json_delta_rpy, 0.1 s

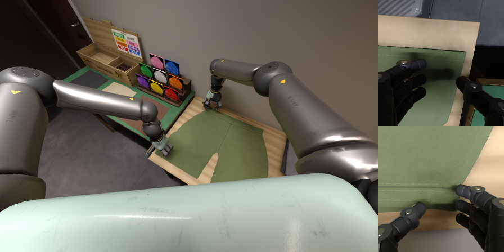R 675 -210 810, 0 -1 -100, 58 81 0, 40, tips 0 -30 145, 23 28 146, 0 28 146, -23 28 146. L 399 120 810, 0 1 -100, 58 81 1, 40, tips 0 30 145, 23 -28 146, 0 -28 146, -23 -28 146. Base. Head -5 58. Camera 125 -6 1478, 52 -5 -85, -9 -100 0

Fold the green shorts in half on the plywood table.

{"right": {"position": {"x": -0.3, "y": 0.0, "z": -0.6}}, "left": {"position": {"x": -0.4, "y": 0.2, "z": -0.7}}}
